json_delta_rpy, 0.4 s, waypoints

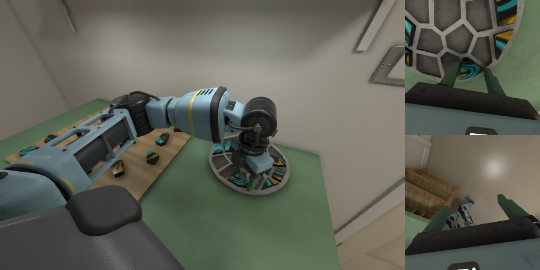R 307 -459 142, 0 0 -100, -50 -87 0, 110. L 501 147 41, 0 0 -100, -42 -91 0, 57. Base. Head 40 38. Camera 205 56 424, 60 51 -61, 64 -77 0

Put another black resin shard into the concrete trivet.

{"left": {"position": {"x": -0.2, "y": 1.9, "z": 15.1}}}
